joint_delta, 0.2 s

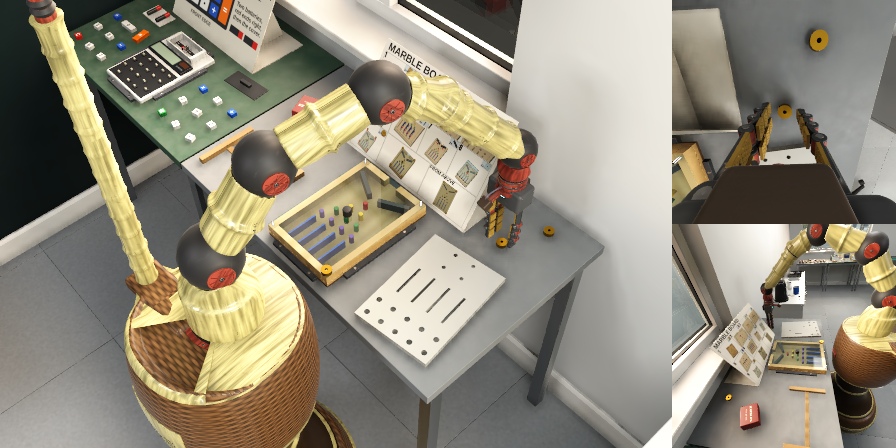R joints 21 35 26 76 0 43 -17, 651 -234 44, 0 0 -100, -7 -100 0, 41. Torso joints 162. Camera -386 -840 1499, 42 48 -77, 71 -70 -5

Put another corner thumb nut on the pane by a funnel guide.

R500508503497500493500500
